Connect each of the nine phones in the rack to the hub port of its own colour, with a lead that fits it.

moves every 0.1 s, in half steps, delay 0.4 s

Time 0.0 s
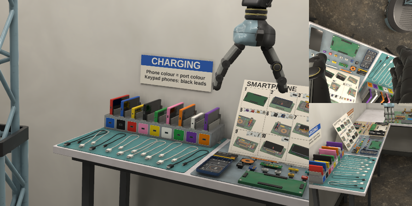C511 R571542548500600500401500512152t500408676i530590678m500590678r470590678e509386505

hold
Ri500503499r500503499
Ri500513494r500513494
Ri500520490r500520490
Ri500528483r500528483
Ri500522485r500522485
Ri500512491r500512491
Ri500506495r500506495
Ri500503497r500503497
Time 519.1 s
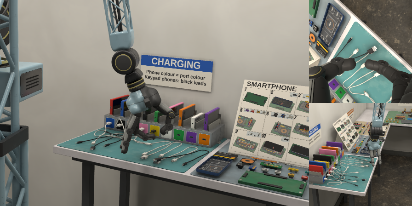C511 R511598602545589499413544475018t500478658i530624657m500519660r470625657e446426594

R500500500464456504500
R500502502461454508500
R502504500458450515500
R502506502457448521500
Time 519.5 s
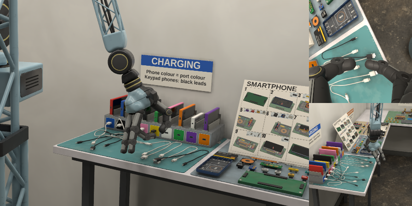C511 R511597602549587493429535439018t500478658i530624657m500519660r470625657e428433608

R504508499461446527500
R504510499461448531500e514520509
R506510499465448536500e530518506
R504512501468450542500e533526509
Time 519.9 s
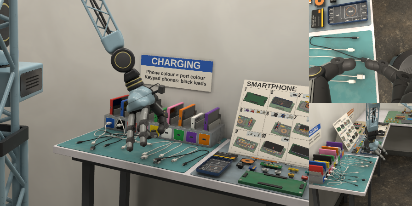C511 R511598602545588485456507411018t500478658i530624657m500520660r470625657e412444620

R505514503473452545500e537534513
R506518501475454548500e547540510
R504520501481454553500e561544508
R504522499483456557500e567550506
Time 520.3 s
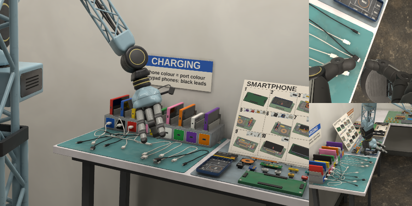C511 R511600602530592475497475403018t500478658i530624657m500520660r470625657e416449622

R506524501488458558500e575556505
R506526501492462557500e576564502
R504526499495468552500e576556494
R502526500498478539500e557556498
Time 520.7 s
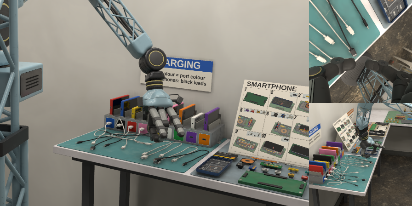C511 R511603602506594465541466415018t500478658i530624657m500519660r470625657e427459624

R502528500501490522500e528552506
R500528500
R500516498500500502500
hold
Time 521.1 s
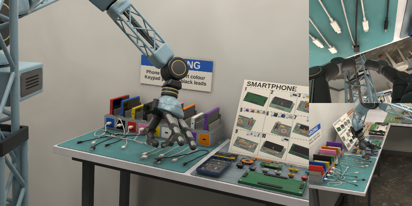C511 R512609602480588458572484433018t500478658i530624657m500519660r470625657e441472624

hold
hold
R500504500
R498512498
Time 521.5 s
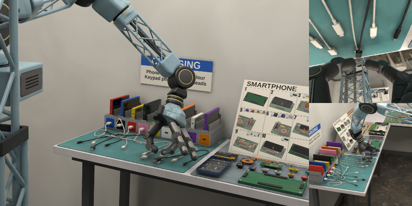C511 R512613602475587457575490435018t500478658i530624657m500520660r470625657e443477625

R497520496500502500500
R497526496
R500526498500502500500
R498522500
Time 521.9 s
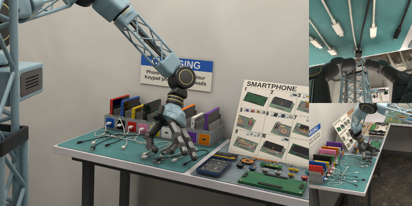C511 R512614602475587458575490435018t500478658i530624657m500520660r470625657e443477625

R500512500
hold
hold
R500500500
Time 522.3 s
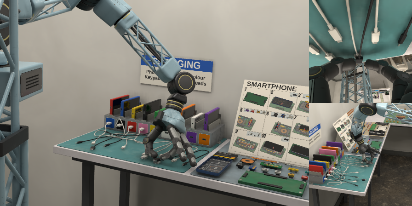C511 R511619601474587458574490434018t500478658i530624657m500520660r470625657e445481625

hold
hold
hold
R498502500
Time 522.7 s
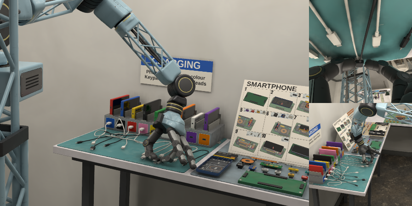C511 R512620602474587458574490434018t500478658i530624657m500520660r470625657e445481625

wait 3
Rt500503500m500496500
Rt500505500m500495500
Rt500500499m500499500
Rt500504498i500499502m500493496r500497502
Rt500508496i500496504m500486492r500493506
Rt500506497i500493506m500490494r500493506
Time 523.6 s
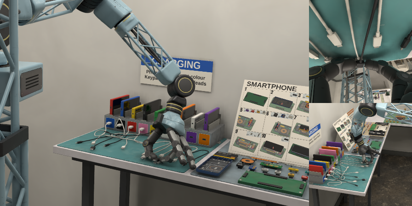C511 R511620602474587458574490434014t500480658i530624657m500517660r470625657e445481625

Rt500506497i500493506m500491496r500492506
Rt500505498i500492506m500494497r500492506
Ri500492506r500492506
Rt500504499i500492506m500494498r500492505
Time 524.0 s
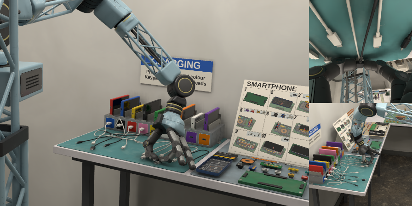C511 R511620602474587458574490434011t500481657i530621660m500515659r470619661e445481625

Rt500505498i500492505m500492497r500492505
Rt500506497i500492505m500491496r500492505
Ri500492505m500489495r500492505
Rt500507496i500492505m500489494r500493504
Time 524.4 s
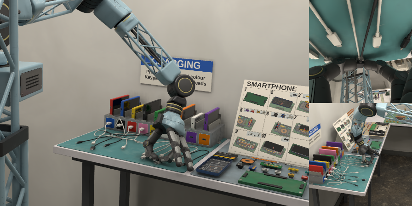C511 R511620602474587458574489434011t500481657i530615665m500516659r470611668e445481626

Rt500508496i500492505m500487494r500496502
Rr500498501
Ri500492505m500488495r500498501
hold
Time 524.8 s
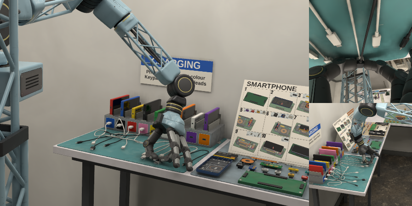C511 R512620601475587457574489434011t500481657i530612666m500515660r470600674e444481626

Rt500507497i500492505m500489495
hold
R498500500t500506497m500490495r500499500
Rt500505498m500492496
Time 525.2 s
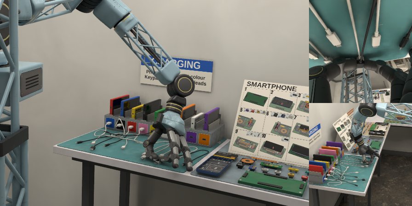C511 R512620601475587457574489434010t500482657i530612667m500515660r470598675e444481626

R498496500i500492505r500499500
R498494500i500492505r500498501
R498492500i500492505
R498490500t500506497i500492505
R498490500i500492505r500499500
R500494500i500492505
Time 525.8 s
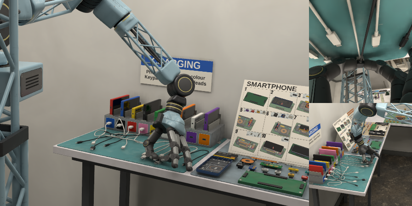C511 R512619601475587457574489434011t500481658i530610668m500515660r470596676e444481626

Rt500504498i500494503m500494497
Ri500496502
Rt500505498m500493497
Rt500506497i500496501m500491495
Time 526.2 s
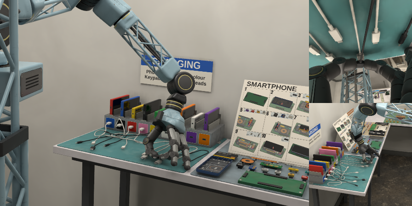C511 R511618602475587458574489434011t500481658i530604672m500515660r470594677e444479625

Rm500490495
R500498500t500511494i500498500m500482490r500505498
R500492500t500518489i500500501m500473482
R500486500t500520488i500499501m500470479r500503499
R500480498t500517490i500496502m500474483r500497501
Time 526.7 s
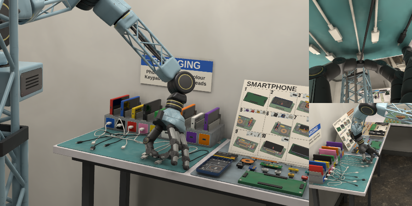C511 R511617602474587458574489434011t500482658i530600674m500516660r470594676e444479625

R500478498t500513493i500493503m500478487r500493503
R500476500t500510495i500493503m500483491r500493503
R500478502t500509496m500485492
R500482500i500499500r500499500
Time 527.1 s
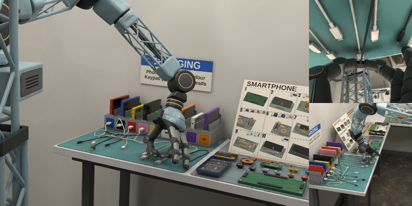C511 R511615602474587458574490434009t500483657i530599675m500515659r470598675e444477625

R500490498i500501499r500502499
hold
R500500500
hold
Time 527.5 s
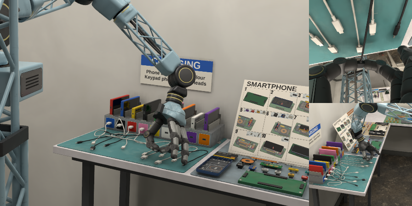C511 R511610602474587458574490434010t500483657i530592678m500516660r470591678e443474624

hold
Rt500509495i500513494r500515492
Ri500519490r500519489
Ri500519489r500519489
Ri500518488r500518488
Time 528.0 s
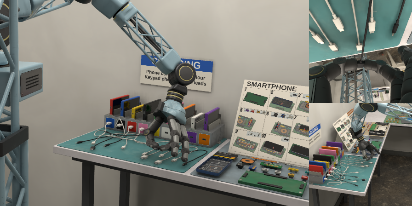C511 R511610601474587458574490434010t500483658i530593677m500516660r470593677e442474624

Ri500515489r500513490
Ri500512491r500511491
hold
Ri500503497
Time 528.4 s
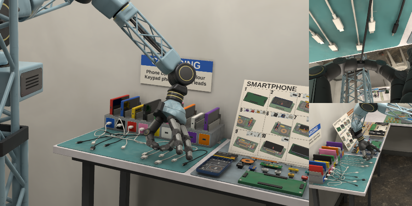C511 R511610601474587458574490434010t500483658i530614665m500516660r470615664e443474624

hold
hold
R500490508
R500484518500504500500
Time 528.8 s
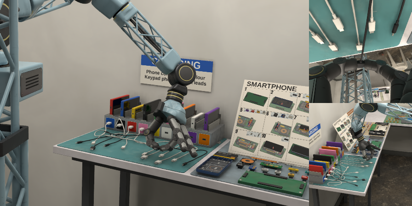C511 R511610601474587458574490434010t500483658i530624657m500516660r470626655e443474624

R502486528500520500500
R503492532500538500500
R505496536500556500500
R505500542502566500500
R503502544502570500500
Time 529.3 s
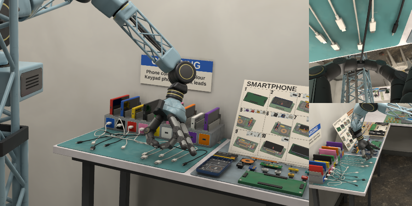C511 R511608604473587459572490431010t500483658i530623658m500516660r470626655e443473624

R502502547502572500500
R502502547502572500500
R503502544502572502500
R503504544502574502500
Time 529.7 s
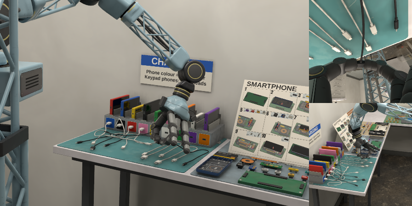C511 R512607613459587473537489408010t500483658i530623658m500516660r470626655e451476621

R502504547502574500500
R500504547502572498500
R498504547502572498500
R500506547502572500500
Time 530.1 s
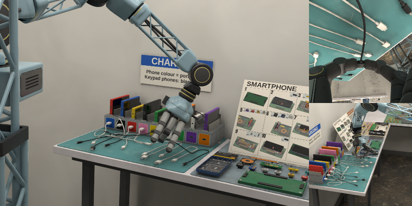C511 R512608622452587495492489401010t500483658i530623658m500516660r470626655e455476619

R500506547502572500500
R500506547502572498500
R498506549500570498500
R499506551500570498500e456484515
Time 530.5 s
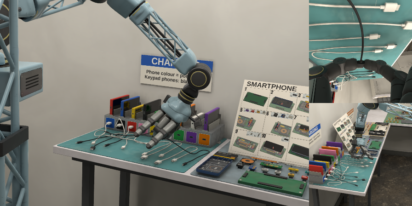C511 R513609634458588523436490424010t500483658i530623658m500516660r470626655e455471617

R501508553500570498500
R501510555500570498500
R502510557500568498500
R504512556500558498500
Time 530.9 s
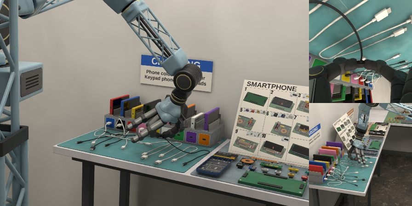C511 R513610646476588541406490467010t500483658i530623658m500516660r470626655e448467619

R506512556499544496500
R510514547500524498500
R510512539500508498500
R508508521
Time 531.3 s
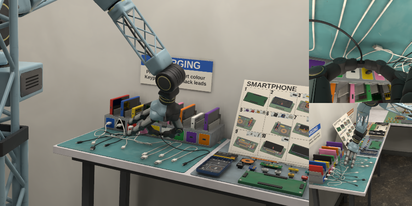C511 R515612656497588548401490512010t500483658i530623658m500516660r470626655e441465622

hold
hold
hold
R502500502
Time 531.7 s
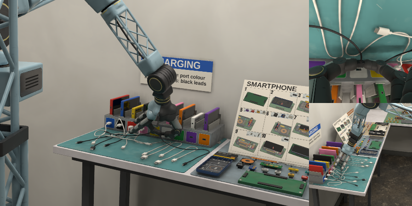C511 R517615667507588546406491532010t500483658i530623658m500516660r470626655e436468625

R503500504
R503502505
R503502505
R503500505
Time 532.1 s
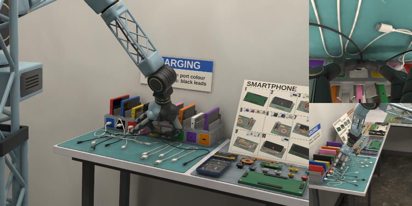C511 R517615667508588547406491532010t500483658i530623658m500516660r470626655e436468625

R503500505502500502500
hold
R500500502500500500500
hold
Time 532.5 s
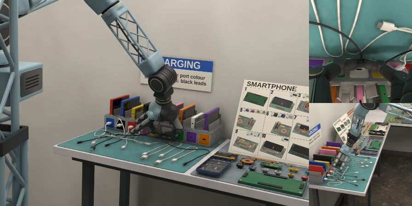C511 R518616668508588546406491532010t500483658i530623658m500516660r470626655e437469625

hold
hold
hold
R502500500
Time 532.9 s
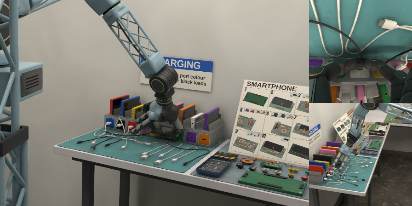C511 R518616669507588547406491532010t500483658i530623658m500516660r470626655e437469625

hold
R500502502
R501500504
hold
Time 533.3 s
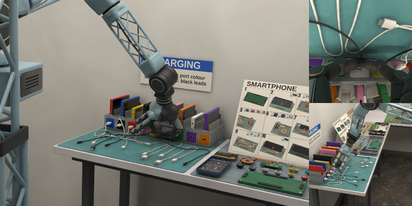C511 R519616669507588547406491532010t500483658i530623658m500516660r470626655e437469625

hold
R500500502
R501500504
R501500504
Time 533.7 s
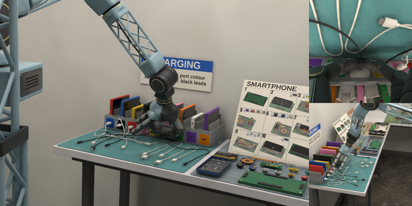C511 R519616670507588547406491532010t500483658i530623658m500516660r470626655e437469625

R503500504
R503500505
hold
R503500505
